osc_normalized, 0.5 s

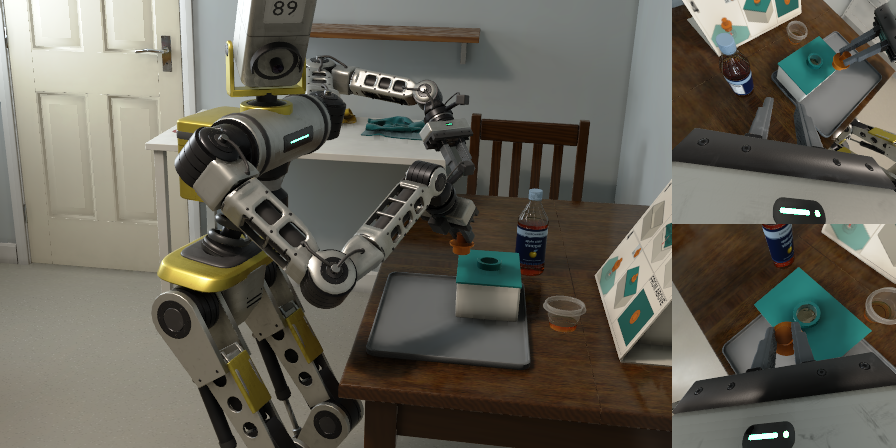R 401 169 159, 16 68 -71, 97 -24 0, 22. L 321 404 234, 60 -42 -68, -57 -82 0, 30. Base. Camera 886 -1437 736, -41 85 -32, 90 44 1

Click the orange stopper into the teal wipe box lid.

[0.280, 0.214, -0.071, 0.000, 0.000, 0.000, 0.99, 0.000, 0.000, 0.000, 0.000, 0.000, 0.000, 0.45, 0.000, 0.000, 0.000]
